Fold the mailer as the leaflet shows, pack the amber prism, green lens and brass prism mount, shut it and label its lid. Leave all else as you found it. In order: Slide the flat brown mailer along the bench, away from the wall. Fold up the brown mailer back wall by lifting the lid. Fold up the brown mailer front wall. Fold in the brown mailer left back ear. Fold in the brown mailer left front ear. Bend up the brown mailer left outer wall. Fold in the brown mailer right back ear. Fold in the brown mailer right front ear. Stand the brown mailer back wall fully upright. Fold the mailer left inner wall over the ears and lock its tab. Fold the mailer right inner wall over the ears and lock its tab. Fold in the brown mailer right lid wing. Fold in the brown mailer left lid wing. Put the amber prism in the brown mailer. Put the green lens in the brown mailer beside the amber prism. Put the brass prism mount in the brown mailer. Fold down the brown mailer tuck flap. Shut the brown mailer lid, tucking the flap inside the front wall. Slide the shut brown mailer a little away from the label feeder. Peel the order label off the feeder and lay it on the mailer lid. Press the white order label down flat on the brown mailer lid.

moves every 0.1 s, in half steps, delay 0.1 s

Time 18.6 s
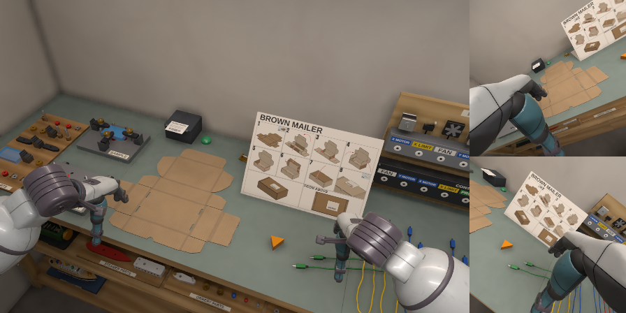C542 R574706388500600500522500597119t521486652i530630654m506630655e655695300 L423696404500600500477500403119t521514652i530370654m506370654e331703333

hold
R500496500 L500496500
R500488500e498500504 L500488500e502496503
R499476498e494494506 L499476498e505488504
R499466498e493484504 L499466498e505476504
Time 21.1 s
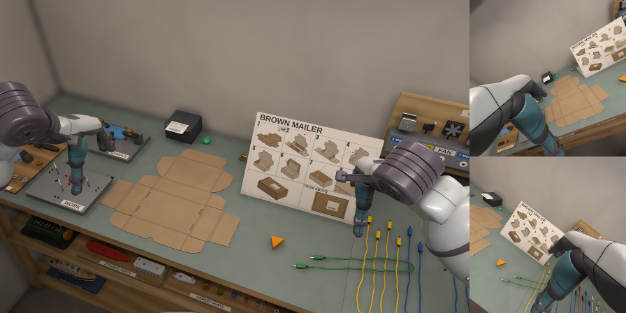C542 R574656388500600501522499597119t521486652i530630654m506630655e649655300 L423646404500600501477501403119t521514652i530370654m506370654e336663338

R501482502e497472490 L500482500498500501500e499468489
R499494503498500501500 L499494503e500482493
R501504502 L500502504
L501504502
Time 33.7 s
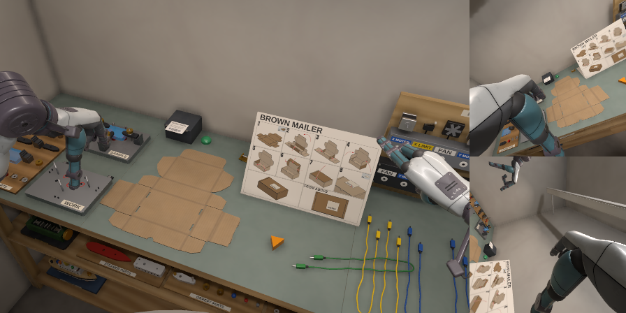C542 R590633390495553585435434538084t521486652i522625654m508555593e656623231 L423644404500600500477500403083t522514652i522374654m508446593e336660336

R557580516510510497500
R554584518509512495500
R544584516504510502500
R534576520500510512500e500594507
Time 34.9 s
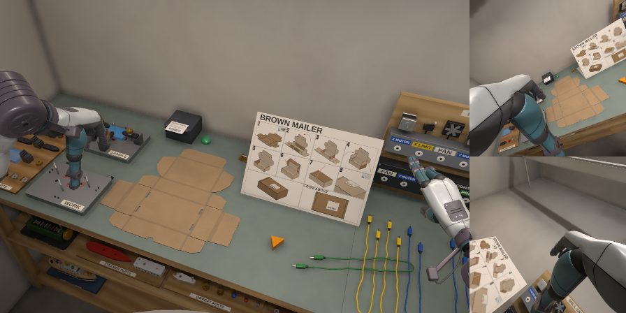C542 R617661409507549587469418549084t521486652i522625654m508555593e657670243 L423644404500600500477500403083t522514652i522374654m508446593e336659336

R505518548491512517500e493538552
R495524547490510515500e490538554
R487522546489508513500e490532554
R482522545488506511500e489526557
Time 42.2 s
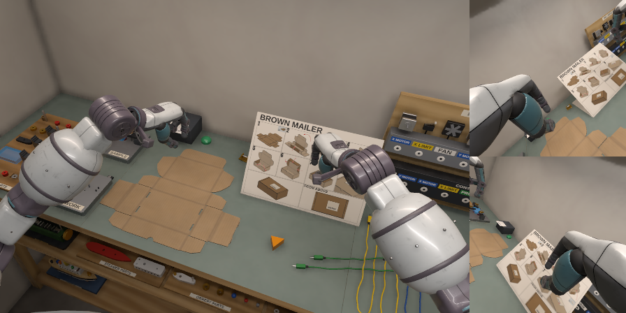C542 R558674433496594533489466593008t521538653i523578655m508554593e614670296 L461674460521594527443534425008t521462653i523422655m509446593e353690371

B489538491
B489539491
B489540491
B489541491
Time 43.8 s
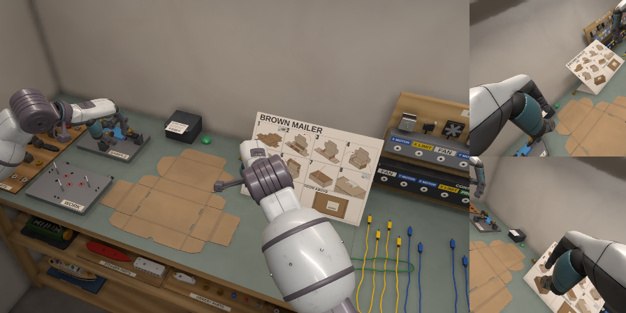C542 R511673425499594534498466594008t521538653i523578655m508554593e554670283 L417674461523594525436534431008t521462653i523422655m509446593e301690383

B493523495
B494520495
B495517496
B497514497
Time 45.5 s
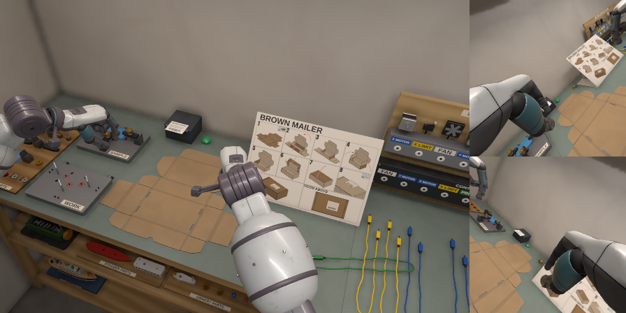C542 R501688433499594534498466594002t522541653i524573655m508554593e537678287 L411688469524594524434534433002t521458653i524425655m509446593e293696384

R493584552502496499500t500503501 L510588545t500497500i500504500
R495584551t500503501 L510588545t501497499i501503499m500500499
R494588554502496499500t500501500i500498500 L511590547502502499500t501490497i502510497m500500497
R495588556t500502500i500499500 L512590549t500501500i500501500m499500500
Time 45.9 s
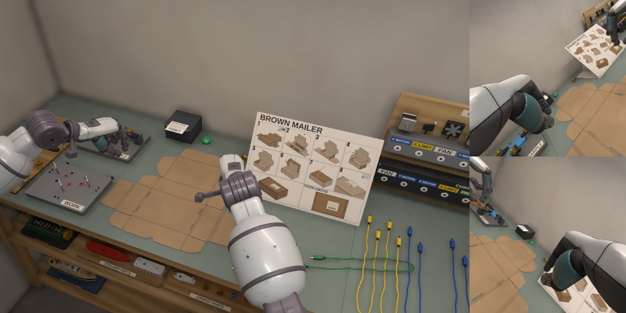C542 R499705444498594534496466594000t522544654i525570655m508554593e531685294 L413707479524594524434534433000t522453653i525430654m509446593e298702382

R495586556500498500500 L511590547t500496499i500505499m500500499
R495588551500498500500e466526538 L510590542t500496499i500505499m500500496e527518498
R496586546502496499500i500501500 L507588537t501489496i502510496m501500496
R499576531 L506578527t500503501i500496501m500500502
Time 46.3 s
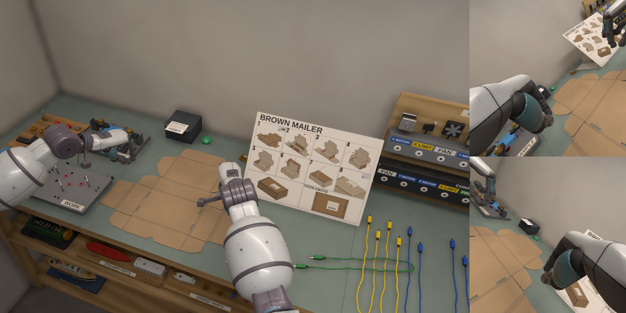C542 R498724456497594533494467594000t522546654i525569655m508554593e524691303 L415726489524594524433534434000t522450652i525434654m508446589e304706382

R497570515 L503570514500502500500
R500564504 L502562503i499496502
R498558501 L500556500i499499501
R500536500 L500538500m500500501
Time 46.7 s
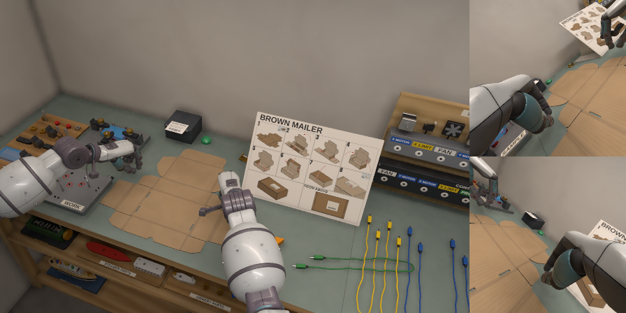C542 R498739459497594534493466594000t522546654i525570655m508554593e520697304 L416741491525594523432534435000t522453653i525429655m508446592e307710380

L498514501
R502500499
hold
hold
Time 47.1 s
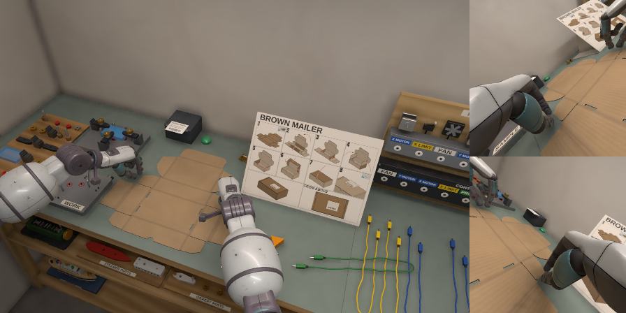C542 R498742459497594534493466594000t522546654i525570655m508554593e520698304 L416744492525594523432534435000t522453653i524430655m508446593e307711380

hold
hold
R500498500
hold
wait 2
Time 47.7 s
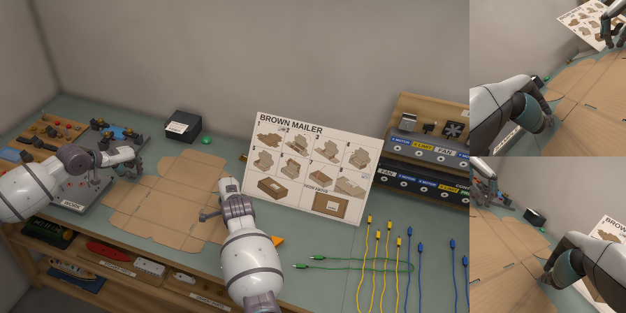C542 R498741459497594534493466594000t522546654i525570655m508554593e520698304 L416744492525594524432534435000t522453653i524430655m508446593e307711380

R500502500
R503506501 L503504501
R504510502500502500500 L504510500
R503510501 L506510499
R503506501 L503508498
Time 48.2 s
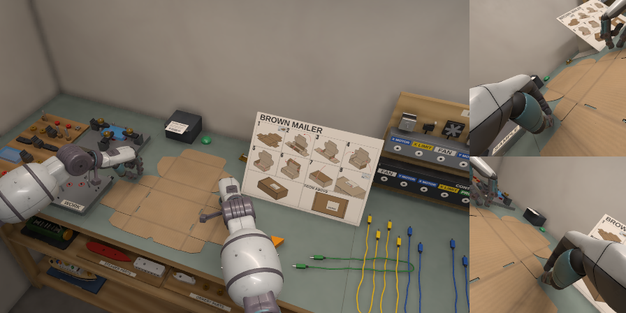C542 R499743459498594534494466594000t522546654i525570655m508554593e519698304 L416745491525594523432534435000t522453653i524430655m508446593e308712379

R502502499 L500504500
R500504500 L500504500
R498504497 L498504497
R497504490 L497504490t500502501
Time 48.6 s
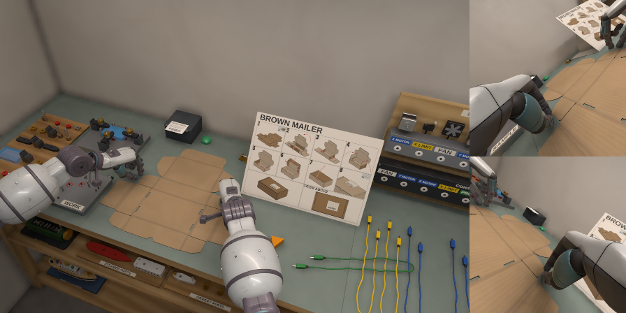C542 R499744459498594534494466594000t522546654i525570655m508554593e519699303 L417745491525594524432534435000t521453653i524430655m508446593e308712379

R493504476 L493504476
R489504460 L489502460
R485502446t500499500 L485504446t500504501
R481502439 L483504438t500505502
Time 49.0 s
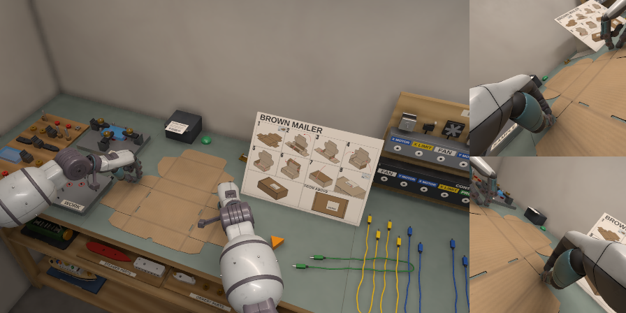C542 R497744453498594534494466594000t522548653i525570655m508554593e522701297 L415745486525594524432534435000t521451653i524430655m508446593e302714376

R481504435t499497500 L482504432500500500500
R481504435 L480506433t500505502
R481502435 L482506432t500506501
R484502436 L483506434
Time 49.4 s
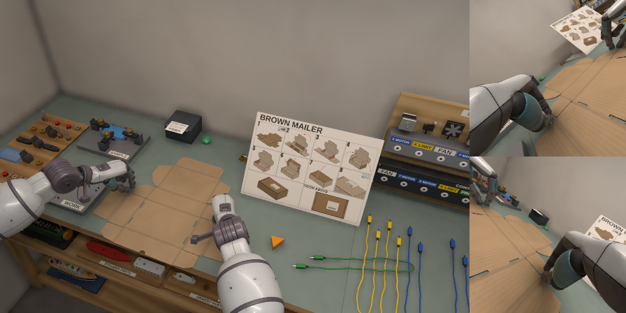C542 R493744439498594535494465594000t521548652i525570655m508554593e526704284 L411745472525594525433535435000t521451653i524430655m508446593e292718368

R484504436t500497501 L484506431t500507501
R483504438t500497501 L482506437
R489504460 L489506460t500507501
Rt500496501 L496506484
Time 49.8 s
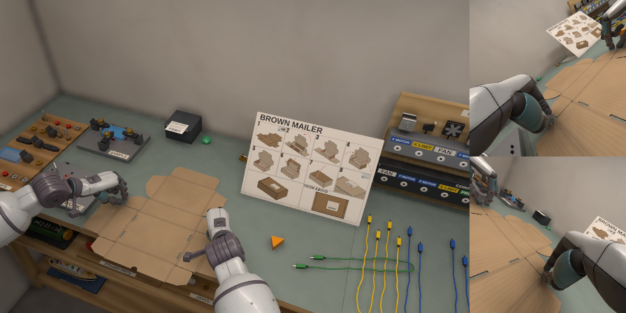C542 R490744426498594535494465594000t521547653i525570655m508554593e529706274 L408745459525594525433535435000t521453653i524430655m508446593e285721362

hold
hold
hold
L500506496
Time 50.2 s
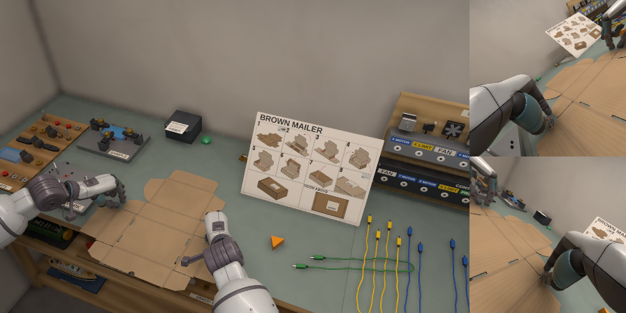C542 R490744425498594534494466594000t521546653i525570655m508554593e529705274 L407745458525594524433535435000t521455653i524430655m508446593e284720362

R499504503 L499506494t501504502
L497504490
R498504501 L497504490
Lt501504501
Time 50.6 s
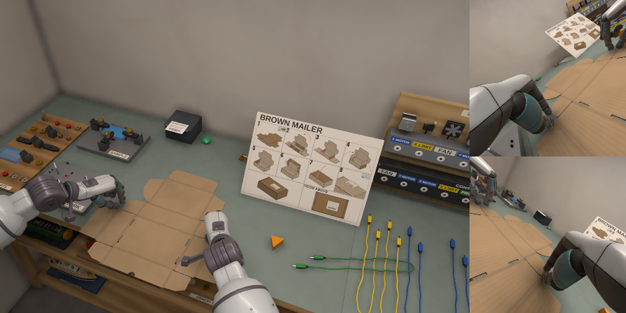C542 R490744425498594534494466594000t521546653i525570655m508554593e529705274 L407745457525594524433535435000t521454654i524430655m508446593e283721361

L499506498
hold
hold
R503474517497502502500t501493502i499504500 L511478496502502499500t500504501
R505448534491506505500t501488502i499507500 L523454487503504498500
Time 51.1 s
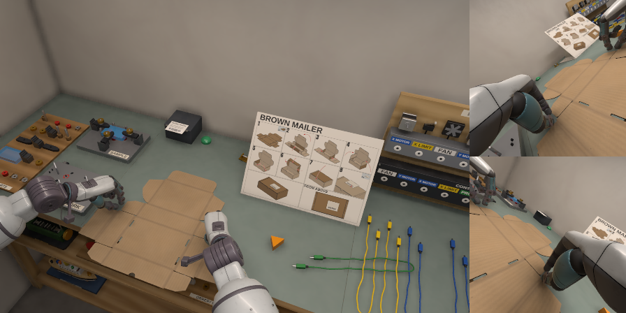C542 R490743426498594533494467594000t521544654i524571655m508554593e529705275 L407744456525594524432535435000t522456654i524430655m508446593e283721362

R503448545484512509500t501489500i499510499 L537454460509508495500t500499500
R498472545476516511500t500491499i499511500 L546482428513512495500t500497499
R493482548475518512500t500492499i499511500 L552496410515514494500
R494480550474518510500t499491499i498511500 L552494410516514491500t500498499
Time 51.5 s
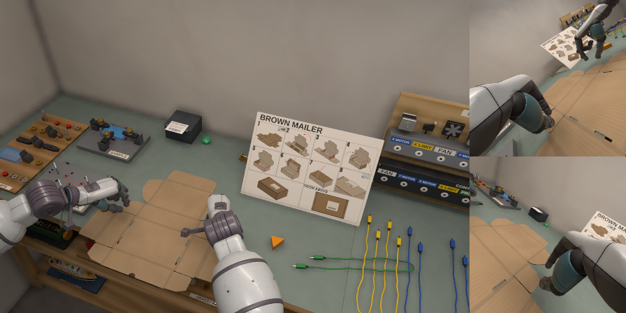C542 R490735435493598520506481598017t522532654i523584655m508554593e526701290 L417737443531590530429543444000t522455654i524430655m508446593e284724358

R496484549472520511500t500490500i498511500 L552496410514514492500
R496484549475520512500t500493500e466468582 L553496407514514492500
R495486547475520512500 L554496409514514492500
R496486546474520510500 L552496410514516492500
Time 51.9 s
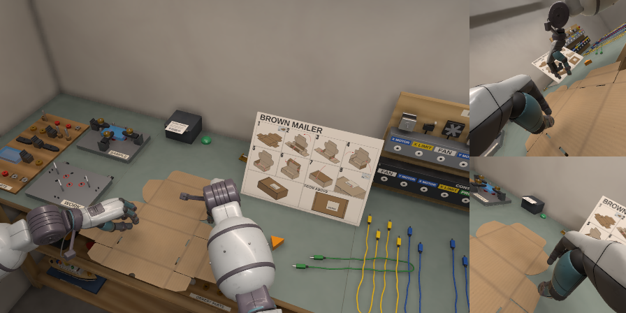C542 R488731445485599502521501598031t521522653i521594655m508554593e519695307 L428735424539585536427552456000t522454653i524430655m508446593e286731350

R496486546474518510500 L552496410515516494500
R497484548475518512500 L551494411515514494500
R496486546475520512500 L552496410514514492500
R496488546474520510500 L551498411514516492500
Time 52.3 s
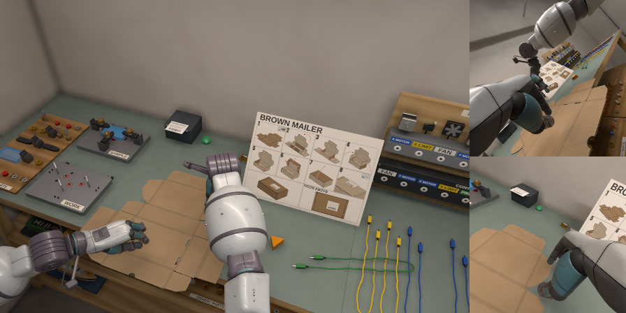C542 R487729454474595485533523592032t521522653i521594655m508554593e508687325 L439734405547578541426560470000t522454653i524430655m508446593e290739343

R496490546474518510500 L547504420512514493500
R497496543475518509500 L538514434510512494500
R500510539481514506500 L524538461
R505524536489508504500 L510552485
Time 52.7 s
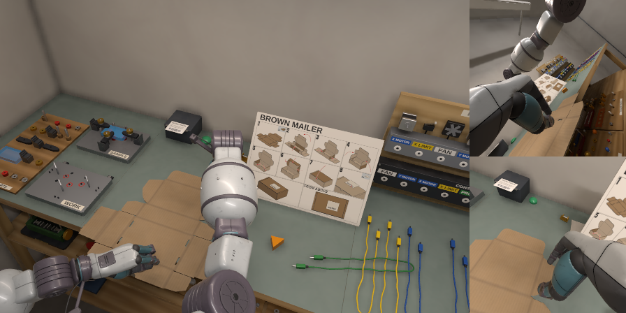C542 R486728462464589472541542581032t521522653i521594655m508554593e492676341 L448737392553573543426565480000t522454653i524430655m508446593e293744335

R507542533496504500500 L502540496499502498500
R509552527
R506538515
L500500500500500500500
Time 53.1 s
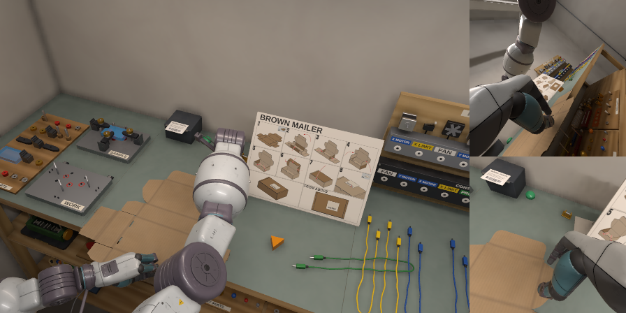C542 R487736467462588470542545579032t521522653i521594655m508554593e480671349 L448742391554573542427565481000t522454653i524430655m508446593e293745333

hold
hold
hold
L498500501
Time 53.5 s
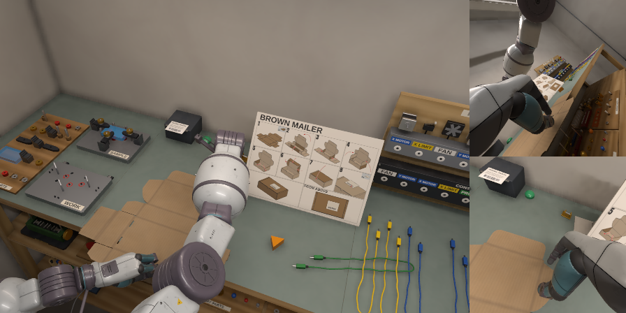C542 R488736467463588471542544579032t521522653i521594655m508554593e481671349 L448742391554573542427565481000t522454653i524430655m508446593e293745333

R501502502
R501502502 L497498499
hold
L498500501
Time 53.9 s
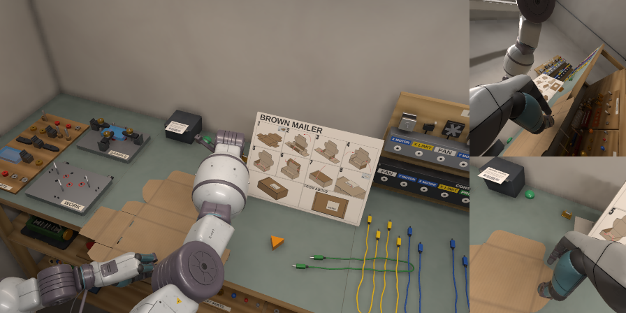C542 R488736468463588471542544579032t521522653i521594655m508554593e480671349 L447741391554573542427565481000t522454653i524430655m508446593e292745333

hold
hold
R499512503 L504512502
R499520505 L506526503502498499500
R499516505 L504532502
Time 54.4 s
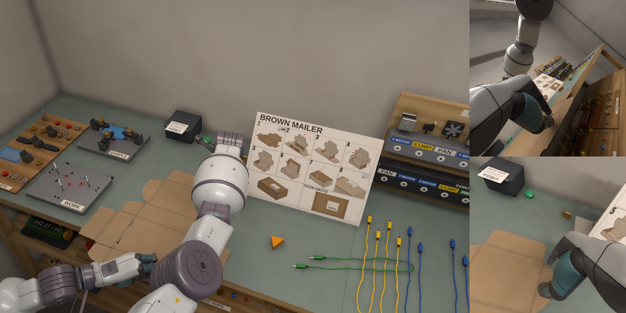C542 R487739468463588471542544579032t521522653i521594655m508554593e478671350 L448745392554572543427566481000t521453653i524430655m508446593e293746332

R499504503502498499500 L500530500
hold
R501502497
R495502487 L500502500t500502501
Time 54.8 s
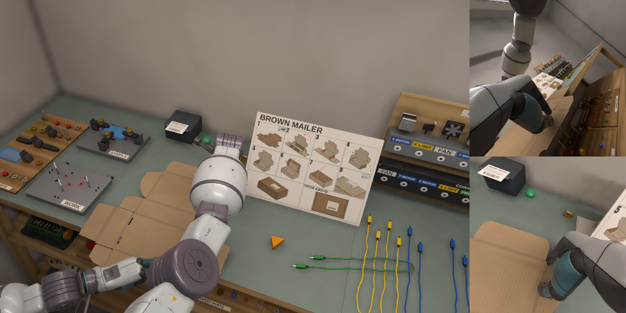C542 R487739468464589472542543580032t521522653i521594655m508554593e478671350 L448747392554572543427566481000t521452653i524430655m508446593e293747330

R491504473 Lt500502501
R488504463 Lt500503501
R488500463e552536459
R492502477499500503500e532518475 Lt500504501
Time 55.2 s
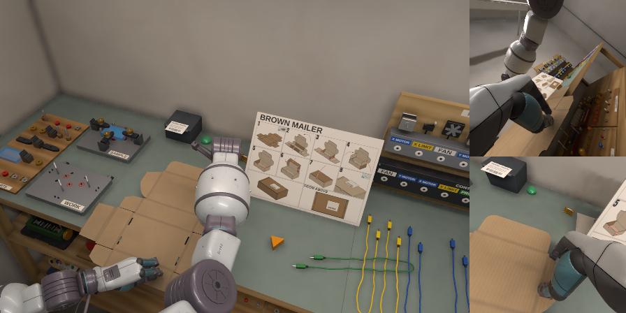C542 R485739462464589472542542580032t521522653i521594655m508554593e490680341 L448748392554572543427566481000t521452653i524430655m508446593e293747330

L501500502
L501490506
L505476513t500504501
R500500500 L511472531
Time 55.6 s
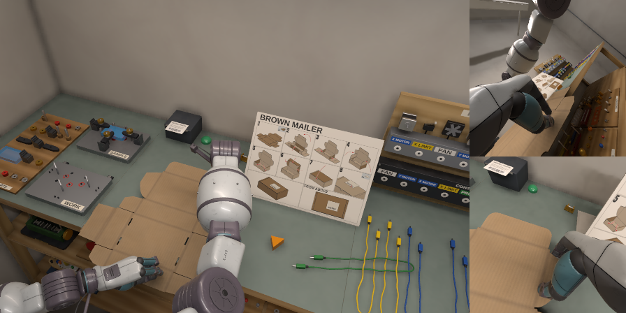C542 R485740461463589472542543580032t521522653i521595655m508554593e491681340 L448745393554572543427566481000t521455654i524430655m508446593e294747332

L519476549t500499500
L523482561
L522486563
L519492554
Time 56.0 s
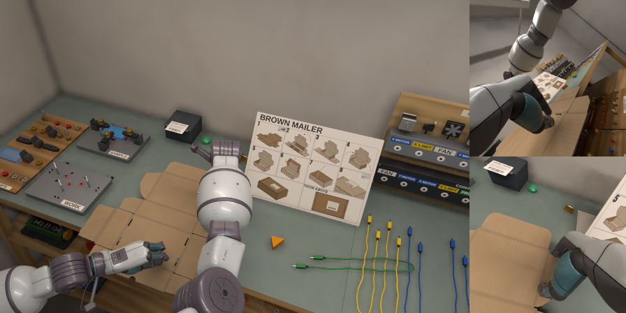C542 R485740461463588471542543580032t521522653i521595655m508554593e491681340 L453741404554573543427566481000t521455654i524430655m508446593e298743342

L515500542
L509512525
L503520514
L502516503
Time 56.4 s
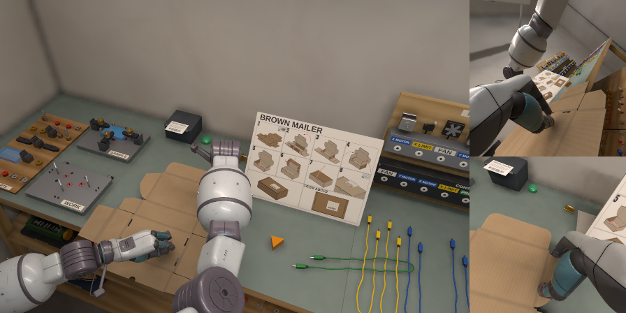C542 R485740461463588471542543580032t521522653i521595655m508554593e491681340 L455743411554572543427566481000t522453653i524430655m508446593e301741346

Lt500501500
hold
Ri500499500 L501506502t500503501
Lt500504501
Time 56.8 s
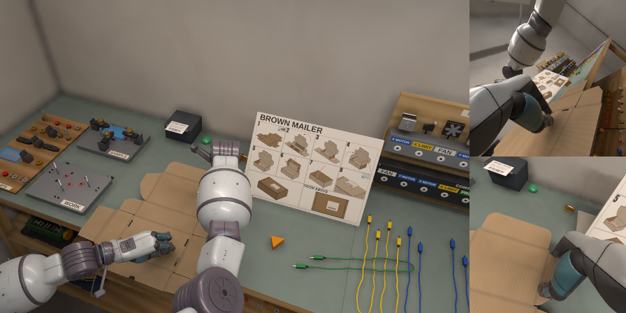C542 R485740461463588471542543580032t521522653i521595655m508554593e491681340 L455743411554572543427566481000t521451652i524430655m508446593e301741346

Ri500499499 L500510500t500505501
L500516500
L501520502t500506502
Ri500499500 L501522502t501508502
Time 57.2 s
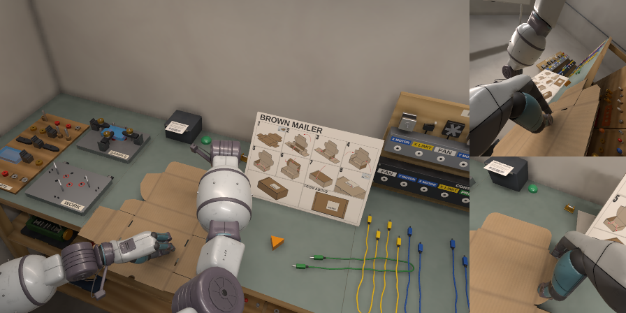C542 R485739461463588471542543580032t521522653i521595654m508554593e491681340 L455744411554572543427566481000t521449651i524430655m508446593e301741346

L501524502t501510503
L502524503t501512504
Ri500498500 L504524502t502515504
L504526502t502517505
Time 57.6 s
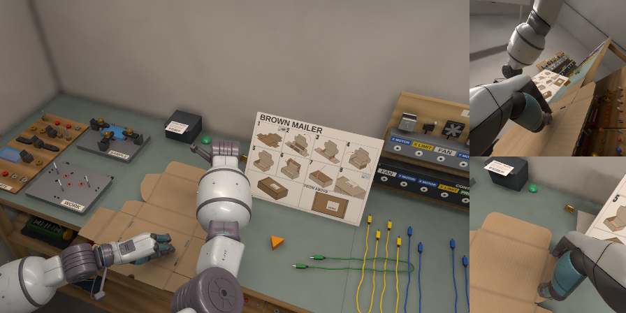C542 R484739460463588472542543580033t521522653i521595654m508554593e491681340 L455745410554572543428566481000t520446651i524429656m508446593e300742345

L505526504t503519505
Lt504521505
Lt504523506
Lt505525506
R501496502502500499500t500498500i500500501 L505526504t505526506
R497468490510496494500 L505528504t505527506
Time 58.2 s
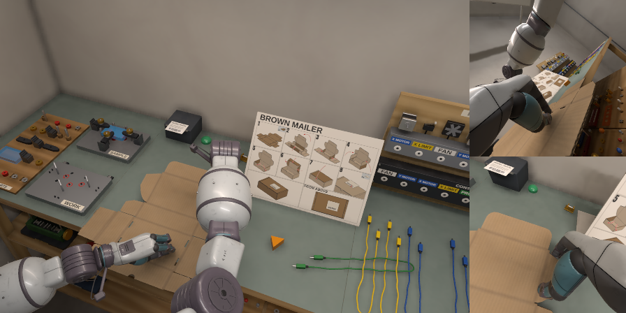C542 R484739460463589472542543580033t521522653i521595655m508554593e491681340 L455745410555571544428567481000t520446650i524429656m508446593e300742345

R491438475519492489500 L505530504t506529506
R488424463521486488500 Lt506531506
R487426457517478493500 Lt506532507
R488432454512470498500e557496451 L505532504t507533507
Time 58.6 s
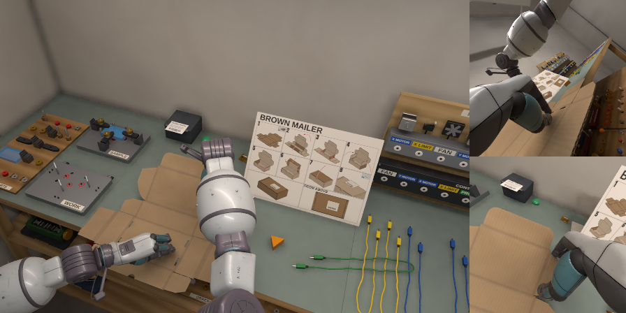C542 R482724453473595482537528589035t521520653i521597655m509554593e505685328 L455745410555571544428567482000t520447651i524429655m508446593e300742345

R487438450509466499500i501497499e553492456 Lt508534506
R490444446506464503500e544494461 Lt508535506
R490448446503464505500e536496463 Lt508536506
R489456444504466507500e534498462 Lt509537506
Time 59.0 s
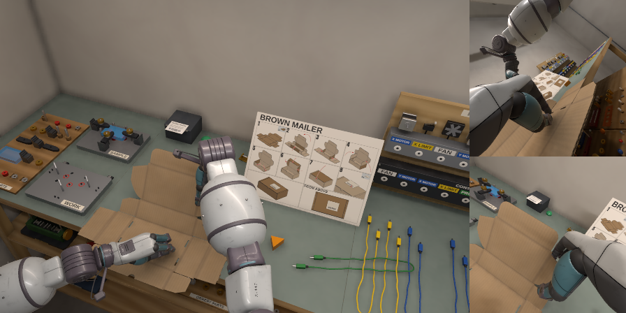C542 R479712441478596482513521597035t521520653i522596654m508554593e515684319 L455745410555571544428567482000t520448651i524429655m508446593e300742345

R488470442504466507500 Lt509538506
R490480441505466509500 Lt509538505
R489484444505464509500 L504534502t509539505
R490494446505466509500 Lt510539505
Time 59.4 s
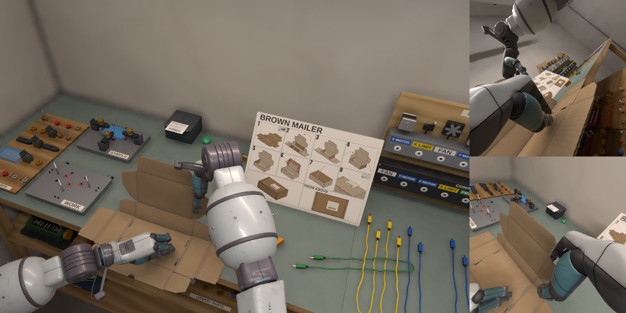C542 R476706428479596481487517598035t521520653i522596654m508554593e522686310 L455745411555571544428567482000t521449651i524430655m508446593e301742345

R489506449507466508500 Lt510540505
R489514449507466508500i500499500
R489516449508466509500i500499500 L503534501t510540505
R491524457506468510500 Lt510540505
